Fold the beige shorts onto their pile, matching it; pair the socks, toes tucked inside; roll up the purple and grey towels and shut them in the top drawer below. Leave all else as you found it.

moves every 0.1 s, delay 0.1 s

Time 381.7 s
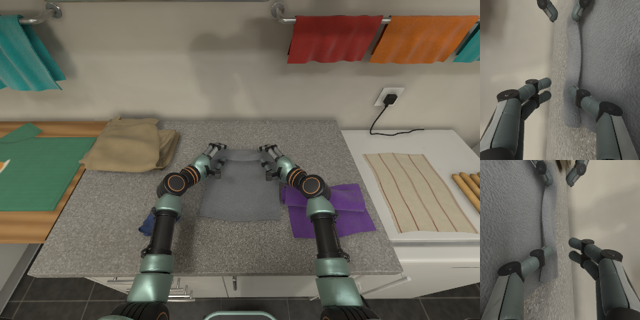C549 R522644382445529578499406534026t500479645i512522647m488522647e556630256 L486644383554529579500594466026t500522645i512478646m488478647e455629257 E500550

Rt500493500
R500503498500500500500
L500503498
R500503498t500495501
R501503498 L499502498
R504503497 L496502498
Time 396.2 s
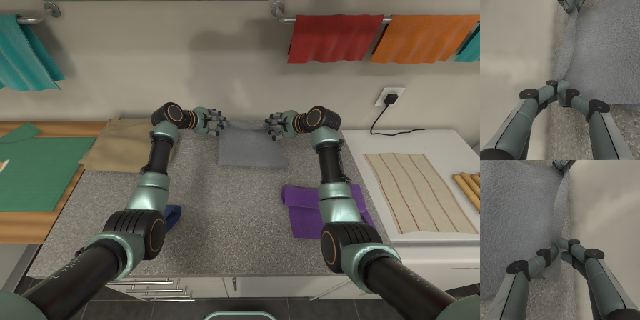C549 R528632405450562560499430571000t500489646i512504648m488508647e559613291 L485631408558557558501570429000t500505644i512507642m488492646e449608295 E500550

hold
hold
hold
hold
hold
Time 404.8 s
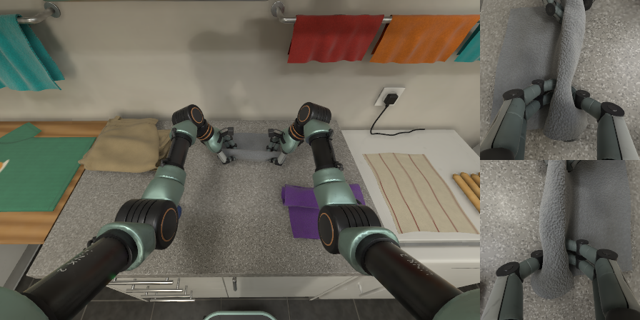C549 R531651386460590514499485599010t500484642i512511644m488511644e557607298 L495650387553583515501517401013t500518642i512489644m488487645e456604299 E500550

Rt500501501i500496500m500497500 Lt500499500i500502500m500504499
Rt500500501i500497500m500497500 L499499498t500500501i500501500m500503500
Rt500499501i500497500m500498500 Lt500500501i500501500m500502500
R500500499t500499501i500498500 L500499498t500500501i500500501m500502500
R500500498t500499501m500499500 L500498498m500502500
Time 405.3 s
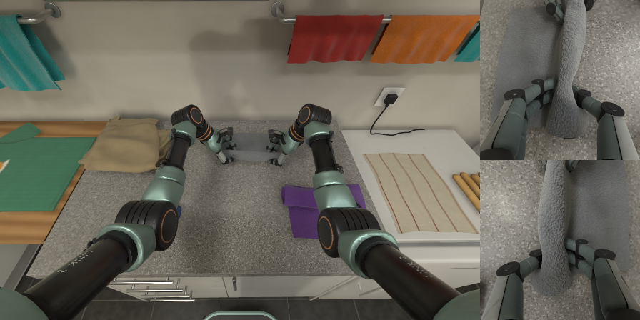C549 R531651386459590515499483599015t500480644i512512646m488512646e558608298 L494650387553583515501517401019t500522645i512487646m488485646e456604299 E500550

Rt500499500 Lt500499500m500502500
Rt500499500i500499500 L500499498
Rm500499500 Lt500499500
hold
R500499499
Ri500499500 Lt500499500
R499495499 L499495499
R499490499 L499490499
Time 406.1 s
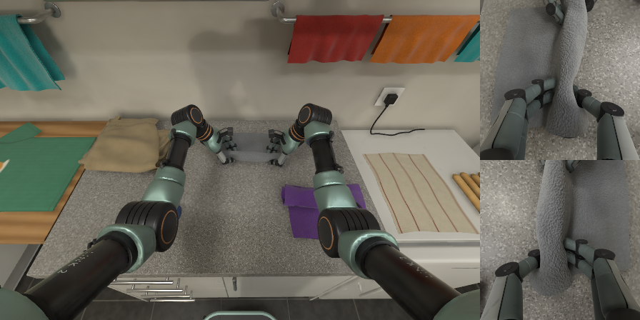C549 R531650385459590515499483599018t500478645i512513646m488512646e558608297 L494649387553584515501517401020t500523646i512487647m488485647e456604298 E500550

R498483499501500500500t500500501 L498484499501500500500t500499500
R498478498i500499500m500499500 L498479498
R497477496501500501500 L497477496501500500500
R496478495501500502500 L497478494501500500500
R495479493501499503500t500501499 L496480493502500500500
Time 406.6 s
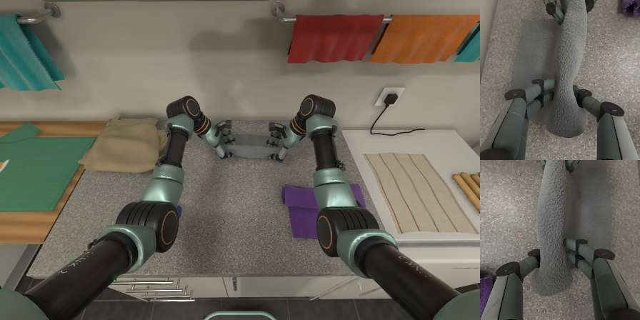C549 R530640384458589516499482598019t500477646i512513647m488512646e557608297 L493640386553583516501518402020t500523646i512487647m488485647e456605298 E500550

R495479493501499503500 L495479493
R495480492502500502500 L495479492501500500500
R494480491502500502500 L494480491501500500500
R493481489503499502500 L493482489503500500500
R493482488503499502500 L493483487504500500500
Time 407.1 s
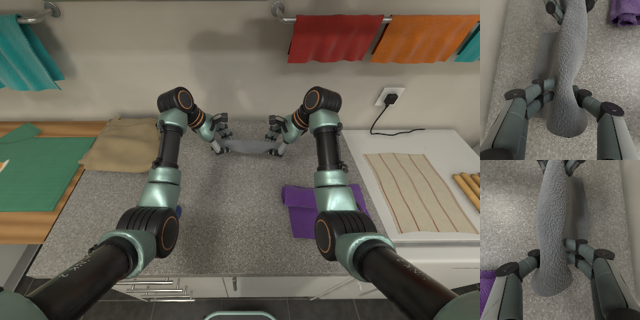C549 R527630381454587519499478598019t500477645i512513647m488512646e556610295 L490630382553583519501522402020t500523646i512487647m488485647e456608295 E500550

R493484487504499502500 L492483486504500500500
R493485486504499502500 L492485485504500500500
R492487485504499502500 L492486484504500500500
R491487485504500502500 L492487483503500500500
R491488483504500502500 L492488482503501500500
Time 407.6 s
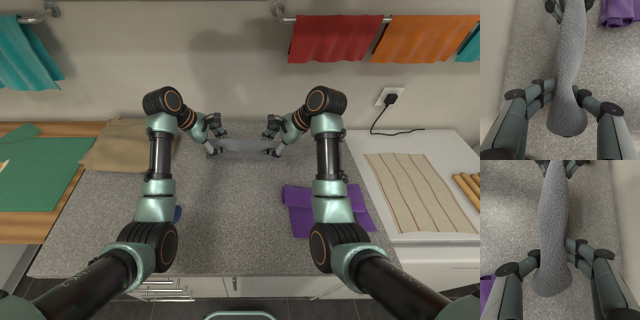C549 R523623374451584525499471596019t500477645i512513647m488512646e552614290 L486623375552581525502529404020t500523646i512487647m488486647e455613289 E500550

R492489483504499502500 L492490482504501500500
R492492482504499502500 L492492481504500500500
R493494481504499503500 L493493480505500500500
R494495480503498504500 L494495479504500500500
R495496480502497505500 L494496478504500500500
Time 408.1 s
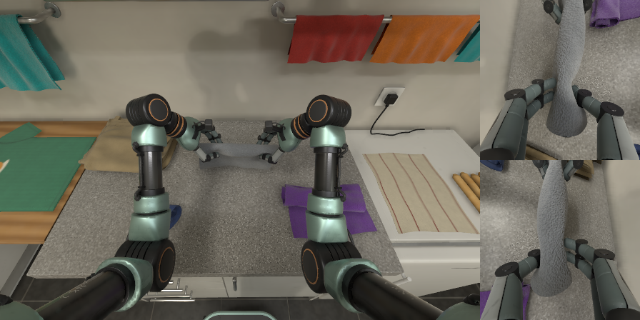C549 R519619365447579529499465593019t500477645i512513647m488512646e549618282 L482619365552579531501536407020t500523646i512487647m488486647e455619282 E500550

R496497480502496506500 L495496478504500500500
R496497480503496506500 L495497478503500500500
R496497479503497506500 L496498478503500500500
R497498480503498505500 L497498479503501500500
R498499483503498504500 L498499482503501500500
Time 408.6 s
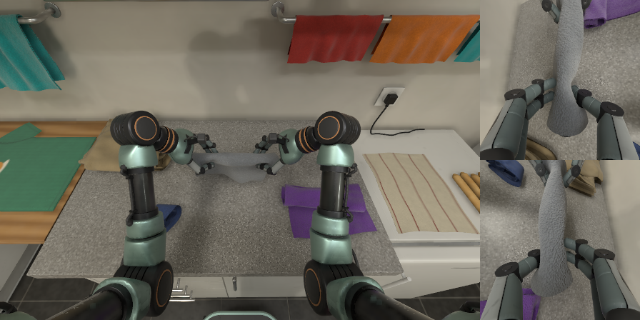C549 R517618355438572530498460592019t500477645i512513647m488512646e550623274 L480618355552577536501542409020t500523646i512487647m488486647e454624272 E500550

R499499488502498503500 L498499487502500500500
R499499494 L499499494
hold
hold
L500499499
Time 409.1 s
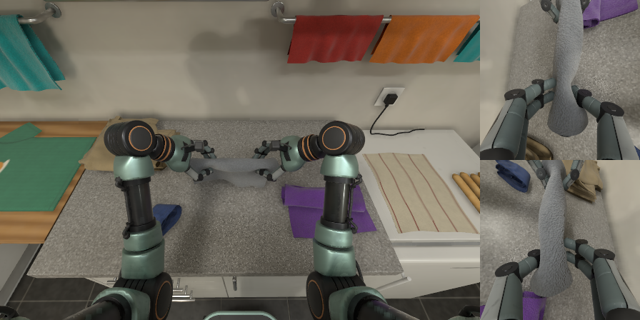C549 R516618352435570530497458591019t500477645i512513647m488512646e551625271 L480618352552576538501544410020t500523646i512487647m488486647e454625269 E500550

hold
hold
hold
hold
hold
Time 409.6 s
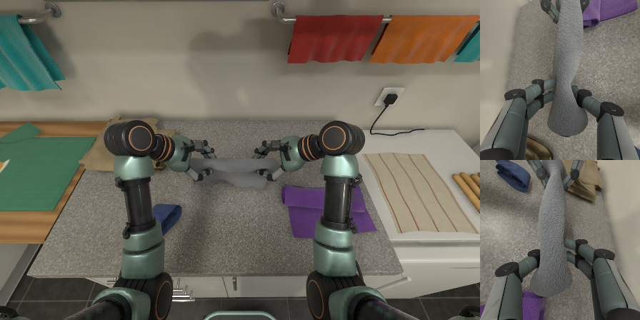C549 R516618352435570530497458591019t500477645i512513647m488512646e551625271 L480618352552576538501543410020t500523646i512487647m488486647e454625270 E500550

hold
hold
hold
hold
hold
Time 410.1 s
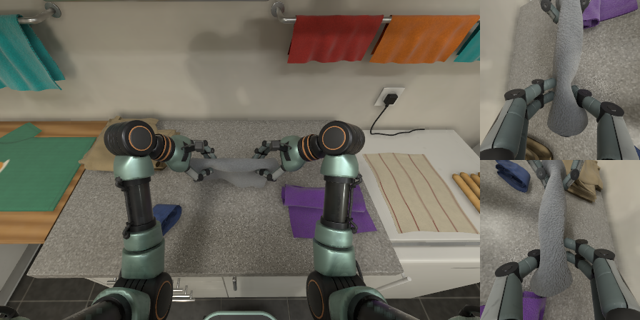C549 R516618352435570530497458591019t500477645i512513647m488512646e551625271 L480618352552576538501544410020t500523646i512487647m488486647e454625270 E500550

hold
hold
hold
hold
hold
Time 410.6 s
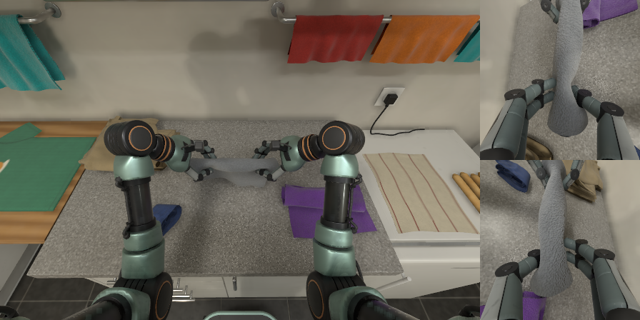C549 R516618352435570530497458591019t500477645i512513647m488512646e551625271 L480618352552576538501544410020t500523646i512487647m488486647e454625269 E500550

hold
hold
hold
hold
hold
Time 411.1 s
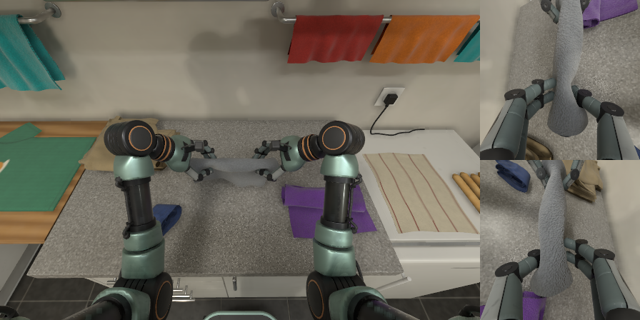C549 R516618352435570530497458591019t500477645i512513647m488512646e551625271 L480618352552576538501544410020t500523646i512487647m488486647e454625269 E500550

hold
hold
hold
hold
hold
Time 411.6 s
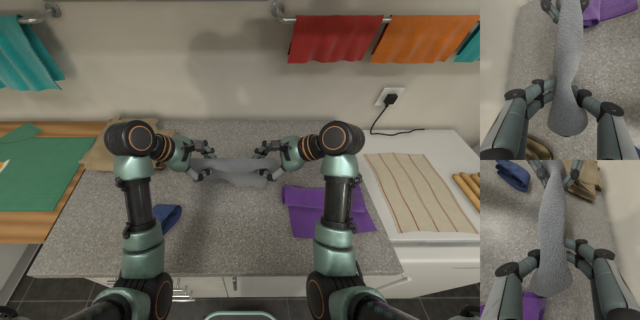C549 R516618352435570530497458591019t500477645i512513647m488512646e551625271 L480618352552576538501543410020t500523646i512487647m488486647e454625269 E500550

hold
hold
hold
hold
hold
hold
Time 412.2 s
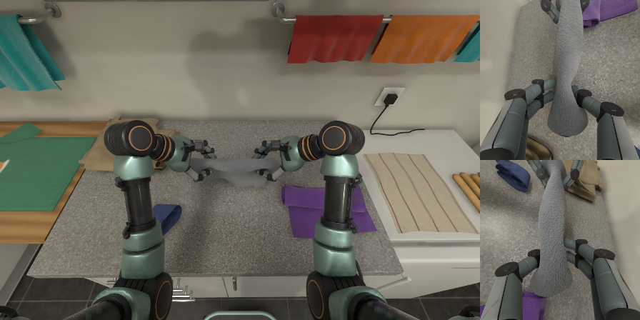C549 R516618352435570530497458591019t500477645i512513647m488512646e551625271 L480618352552576538501544410020t500523646i512487647m488486647e454625269 E500550

hold
R500503501 L500502501
R500507503501501500500 L500506503
R500511507 L500511507
R500512509501501499500 L500513510
R500512512501501498500 L500513512501500500500
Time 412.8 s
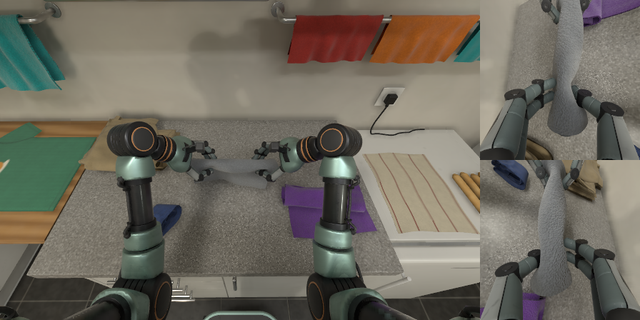C549 R516622355435570531498458591018t500477645i512513647m488512646e551625270 L480621354552576538501543410020t500523646i512487647m488486647e453625269 E500550

R500511512502501498500 L500511512
R500511512 L500511512502500500500
R500511512502501499500 L500511512
R500510513502501498500 L500511513502500500500
R500510513502502498500 L500510514
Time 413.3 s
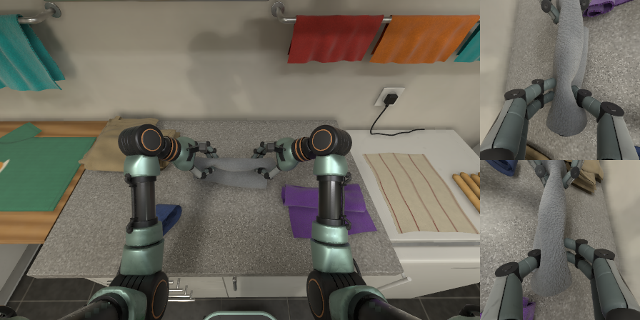C549 R516628362438571534498456590018t500477645i512513647m488512646e551624272 L480628361553576539501545411020t500523646i512487647m488486647e452625271 E500550

R500510514502502498500 L499510513502500500500
R500510514502501498500 L500510513502500500500
R500510513503501499500 L500510513503499500500
R500511512504501499500 L500510513504499500500
R501511512504501499500 L500511512504500500500
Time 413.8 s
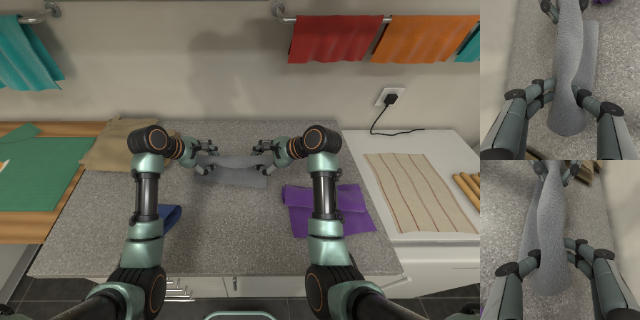C549 R516634369441571538499452588018t500477645i512513647m488512646e551623273 L480634369552574542501548413020t500523646i512487647m488486647e451624272 E500550

R500510513504501498500 L500511512504500500500
R500511513504501498500 L500511513504500500500
R500511512505501499500 L500511513505500500500
R500512512506501499500 L500512512506500500500
R500512511507501499500 L500512511506500500500
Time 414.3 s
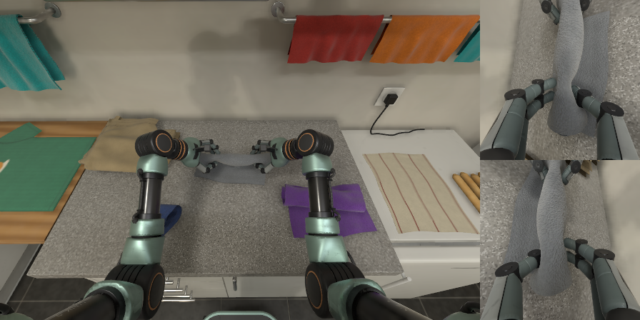C549 R516641377443569544499446584018t500477645i512513647m488512646e551623274 L480640376553571547501555416019t500523646i512487647m488486647e450624273 E500550

R500513510508501499500 L500513510507499500500
R500513509509501499500 L499512510509499500500
R500511507508501500500 L500511507508500500500
R500507504506500500500 L500507504507500500500
L500503501
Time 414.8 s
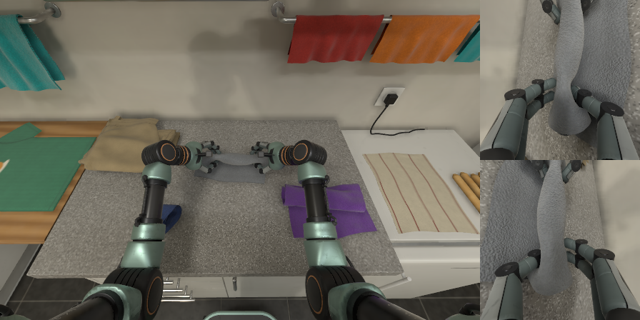C549 R516647382444563554499435576018t500477645i512513647m488512646e551624272 L479647382553564556501565424019t500523646i512487647m488486647e449625270 E500550

R501500500502500500500
hold
hold
R500499496494500500500 L501498496494499502500m500501500
R500498492489500501500t500496501i500505501m500506501 L501498493488498503500t500504500i500494501m500495501
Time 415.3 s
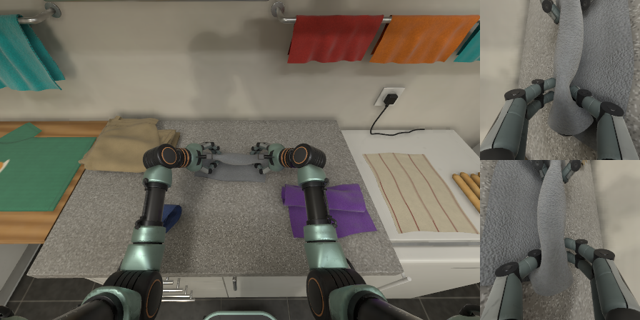C549 R516648383444563555499434575018t500477645i512513647m488512646e551624272 L479647382552564557501566425019t500523646i512487647m488486647e450625271 E500550

R500497493490500501500t500489501i500517501m500518501 L500497493489498502500t500511500i500483501m500483501
R500498493493499500500t500484500i500525500m500525500 L500497494492499501500t500516500i500476500m500477500
R500497493494499500500t500485499i500521499m500521499 L500497493494500501500i500480499m500481499
R500498491494500500500t500487499 L500497492494500500500t500508500
R500499491494500500500t500489500 L500498491494500500500t500505499
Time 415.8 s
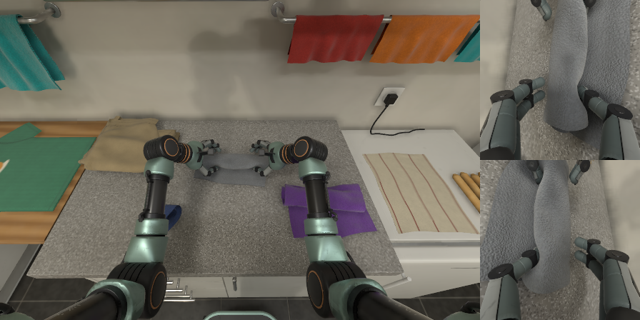C549 R516647379443570544499446584055t500464645i512536647m488536647e551623275 L479647378549573547501553415056t500537646i512464647m488464647e451623274 E500550

R500499490494500500500 L500498491495500500500t500504500
R500499491495500500500t500493501 L501498491495501500500t500503500m500499500
R500500491496500500500 L501498491495500500500t500501500
R500499490496500500500t500497500 L500498491496500500500t500499500
R500499490496500500500t500498500 L500498491497500500500
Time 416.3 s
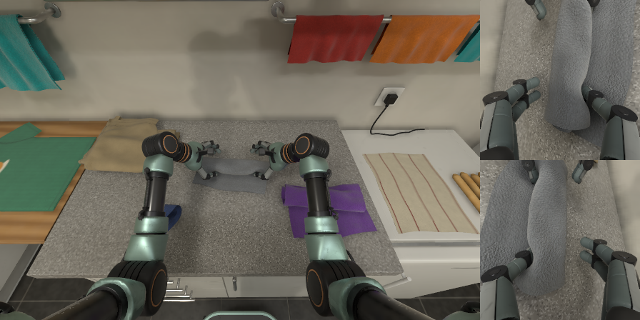C549 R516646375444573538499454589065t500457645i512539647m488539646e551623275 L480646374549577540502545411063t500542646i512461646m488461647e451623274 E500550

R500499491496500500500t500499500 L500498491497500500500
R500498491497500500500 L500498491497500500500
R500498491497499500500t500501500 L500499490497500500500
R500498490t500502500 L500498490497500500500
R500498491499499500500t500503500 L500499491
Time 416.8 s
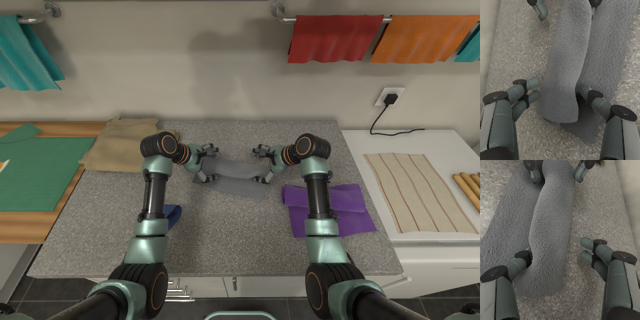C549 R516646370444576533499460592066t500456645i512539647m488539646e551623274 L480646369549579536502540408062t500541646i512461646m488461647e452624273 E500550

R500499491499500501500t500503500 L500499491
R500499492 L500499491
R500499491499499501500 L500499491
R500499491 L500499492
R500499491500499501500 L500499491
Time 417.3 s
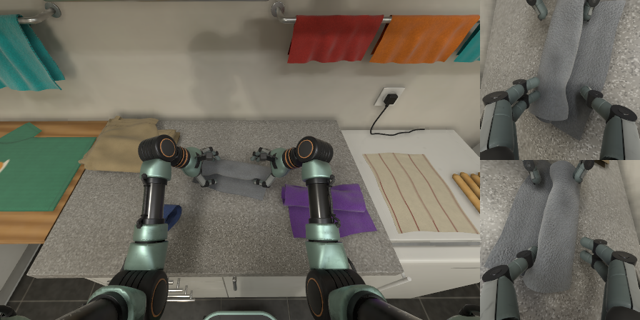C549 R516646366442576531498461592063t500459645i512539647m488539646e551625271 L480646365549580535502539408062t500541646i512461646m488461647e452625269 E500550

R500499492500499501500 L501499491
R500499492499499501500 L501499492499500500500
L500499495
hold
R500499499 L500499499
